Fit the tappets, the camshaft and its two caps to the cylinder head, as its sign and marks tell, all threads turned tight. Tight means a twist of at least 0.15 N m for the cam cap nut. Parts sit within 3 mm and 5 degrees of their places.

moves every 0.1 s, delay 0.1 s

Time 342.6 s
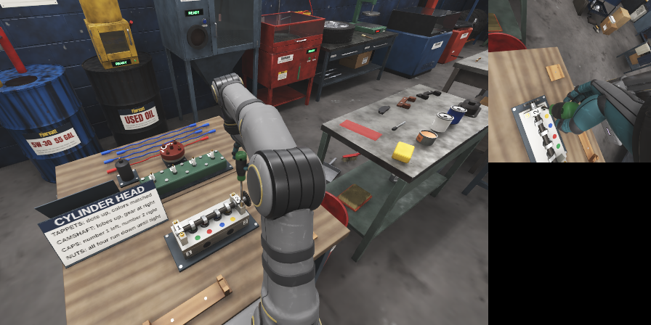C541 R497610381470593524572538442032t512518604i520561605m505562605e512556307

R499499499500537500500
hold
hold
hold
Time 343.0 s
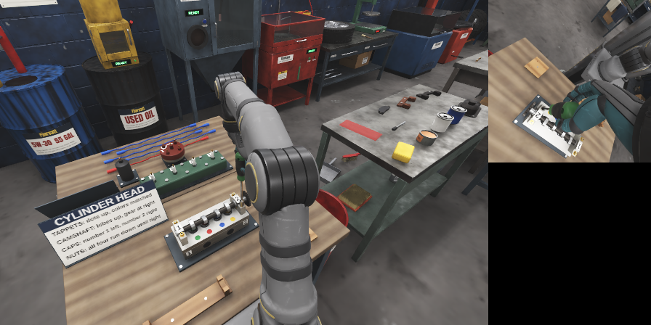C541 R497610380482593533544537418031t513518604i520561605m505562605e511558310

hold
hold
R500499500500498500500t501507499i499496499m500495499
R500500500500494500500t500502500i500499500m500498500
R501500501500484500500t500499500i500501500m500501500
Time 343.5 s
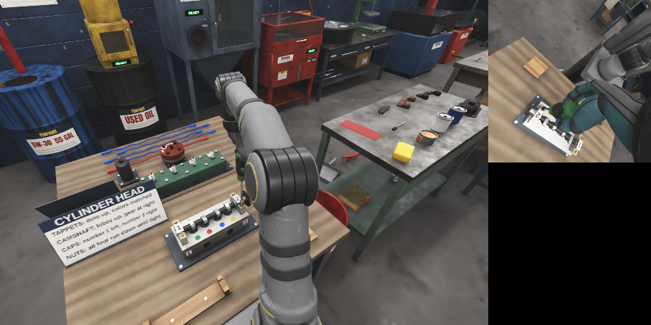C541 R497610380482593533544537418032t513518604i520561605m505562605e511558310

R501500501500471501500t500499500i500501500
R502500502500453501500t500498500i500502500m500502500
R502499503500437500500t500498500i500502500m500502500
R502499503501426500500m500502500
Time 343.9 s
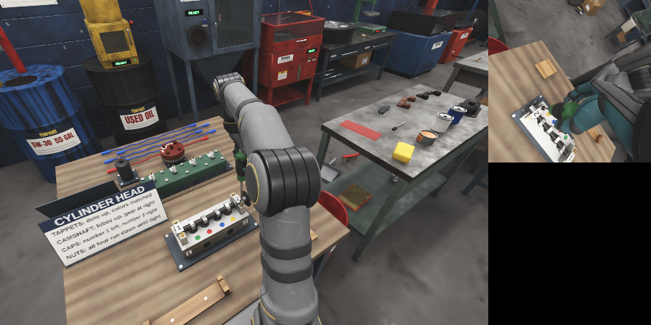C541 R497611381472593525567538437036t513516604i520563605m505564606e511557309

R502499504501421500500m500501500
R501500504500419500500t500499500
R500500504500418499500
R499500504500418499500
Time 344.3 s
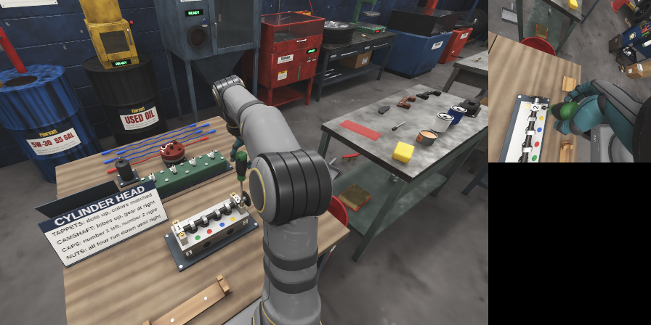C541 R502609380462592497592538507038t513514604i520564605m505566606e518553302

R498500503500418499500e510494486
R497500503500418500500
R497499502500418500500
R497500502501418500500
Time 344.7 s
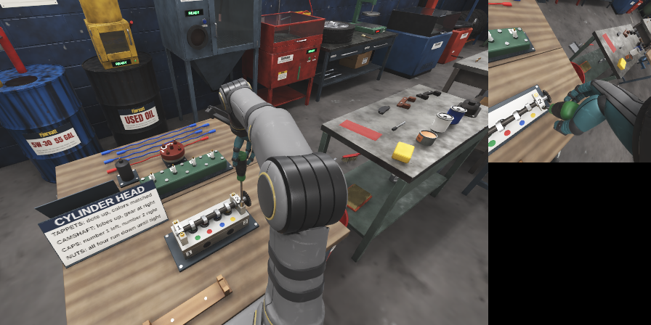C541 R502609380478592468554538575038t513514604i520564605m505566606e521551298

R497499501501418500500
R497500500501418500500
R497500500500418500500
R497500499500418500500
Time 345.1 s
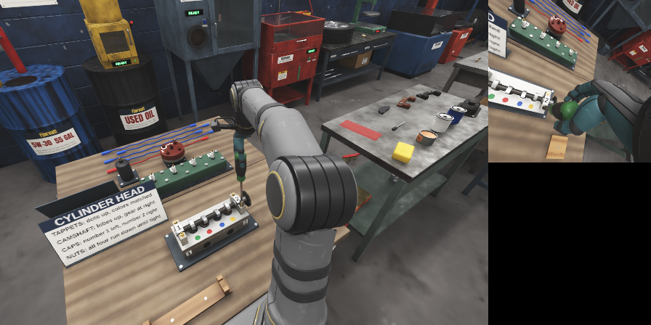C541 R502609380510592463478538590038t513514604i520564605m505566606e523551298

R497500499500418500500e516510519
R498500498500417501500
R499500497500417501500
R500499497500418501500
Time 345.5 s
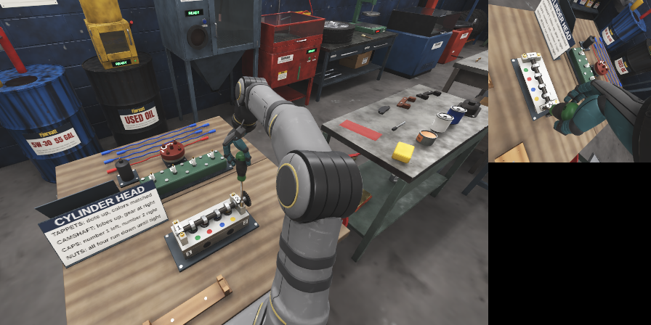C541 R502609380535592483417539541038t513514604i520564605m505566606e528553303

R500500497500418501500
R501500497500418501500
R502500497500418501500
R502500498500418500500e505514519
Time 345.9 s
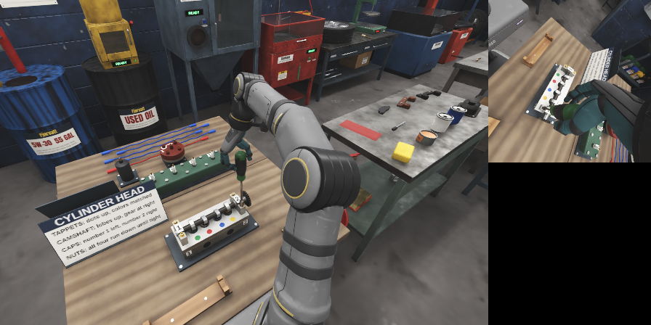C541 R496611380535592515415538463038t513514604i520564605m505566606e525559311

R503500498500420500500
R503500499500430500500
R503500499499443500500
R501500500499463500500
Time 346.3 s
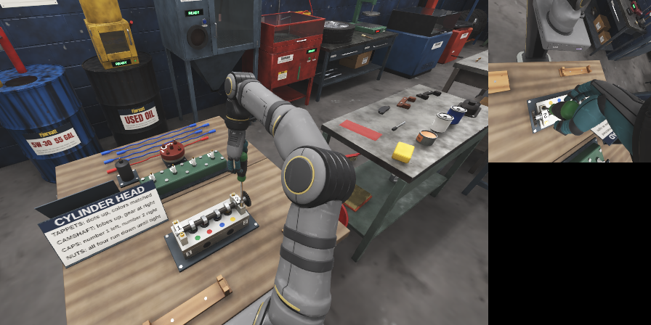C541 R497611380512592536468538413038t513514604i520564605m505566606e526563316

R500500500
R500500500500491500500
R500499500
hold
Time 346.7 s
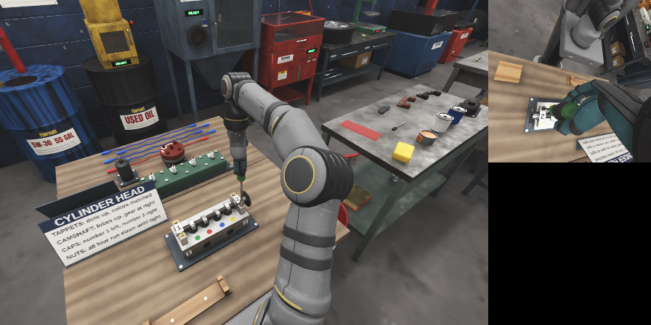C541 R497611380503593537491538408038t513514604i520564605m505566606e526564317

hold
R500500501500502500500t500503500i499497500m500497500
R499500501500506500500t500505500i499495500m500491500
R499500501500517500500t500505500i500495500m500492500
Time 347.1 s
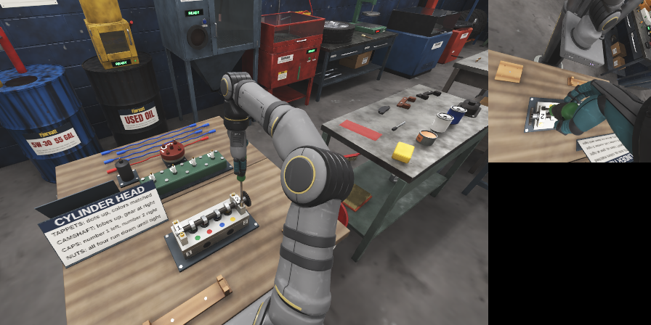C541 R497611380503593538491538408036t513515604i520563605m505564606e526564316

R498500501500529500500t500505500i500495500
R498500501500546500500t500506499i500498500m500497499
R497500501500560500500t502519495i499492498m500492496
R497500502500570500500t503530490i498486496m499486494
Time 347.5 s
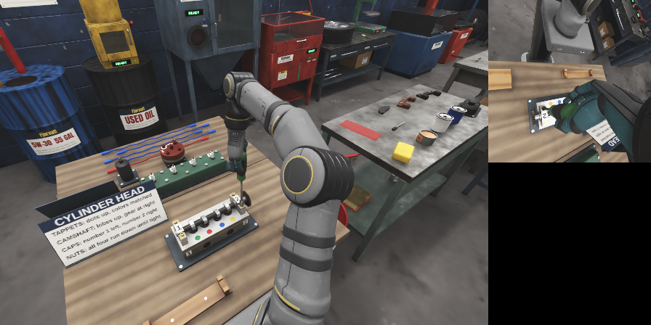C541 R496611380515593535462538416030t512517605i520560606m505559606e526563316

R498499503500574500500t504532487i498484495m499484493
R498499504500576500500t504532487i498483495m499482493
R499499504500577500500m500481493
R500499504501577500500t503531488
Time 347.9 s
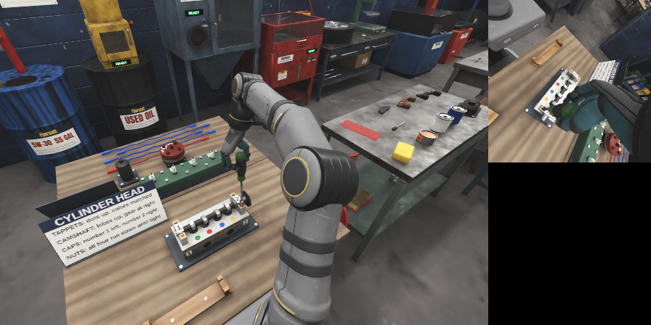C541 R496611380535593513414538466026t513520604i520559605m504560605e525560312

R501499504501577500500m500481492
R502499504501577499500
R503499504500577499500
R504499504500577499500
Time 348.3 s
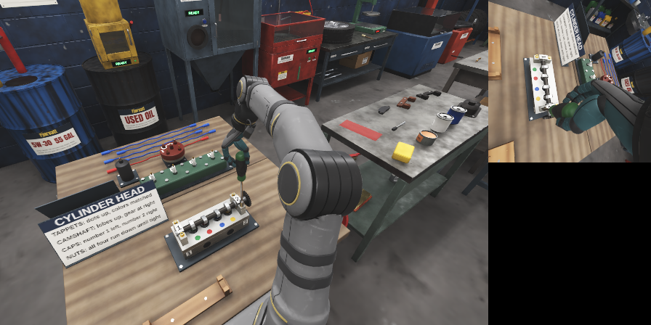C541 R496611381534593484416537540027t512520604i521559605m505560606e522556305

R504499503500577499500
R504499502500578499500
R504499500500577499500
R504499500500574499500
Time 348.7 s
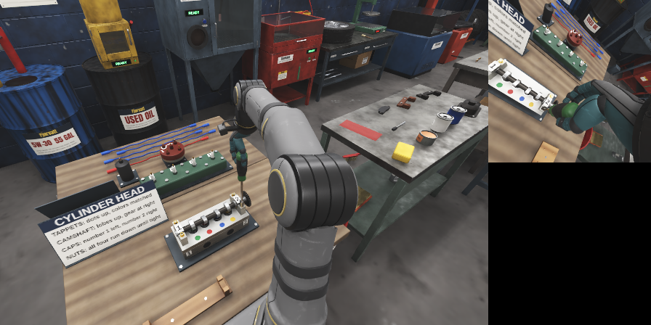C541 R496611381511593464472538588027t512520604i521559605m505560605e518553300

R504499499500569499500e495500497
R504499499499562500500
R503499498499553500500t506531487
R502499499499537500500
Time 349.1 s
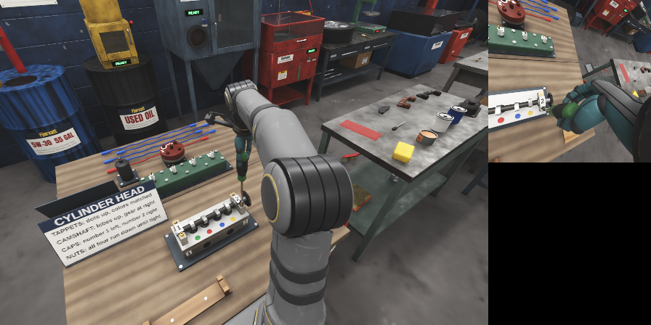C541 R497611381484593466538537585026t510521604i521558605m506560606e516552297

hold
R501499499
Rt510531488m499480492
hold
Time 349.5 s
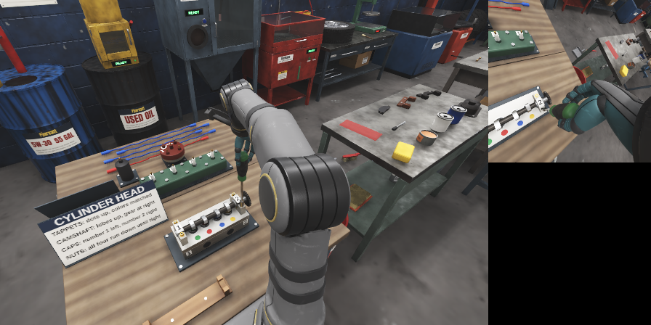C541 R497611381477593471557537574026t509521604i521558605m506561606e515552298

hold
R501499499499516500500
R501499498499532500500t510531487m497480492
R501499497499545500500
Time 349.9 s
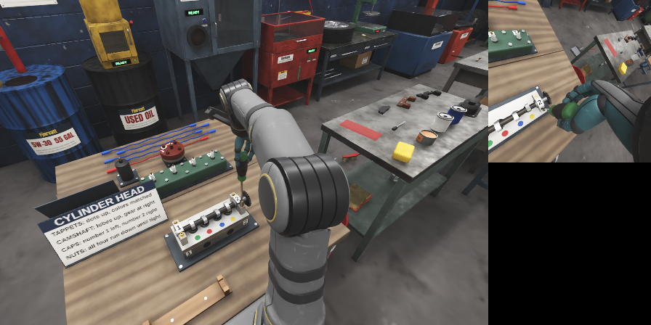C541 R497611381475593473562537569026t510520604i521558605m507560606e515552298

R501500497499548501500
R501500498499537501500t512531487i496484495
hold
R500499498498511500500
